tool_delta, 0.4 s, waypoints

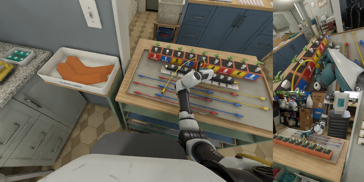R 424 554 516, 20 50 84, 98 -3 -21, 3, tips 17 33 107, 18 56 109, 7 45 62, -10 43 56, -22 41 51. Base. Head 3 57. Camera 632, 0 85 53, 100 0 0

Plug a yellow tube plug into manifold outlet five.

R493500503500500500497t501510493i503487492m500500500r499501500l500500500 B500500500
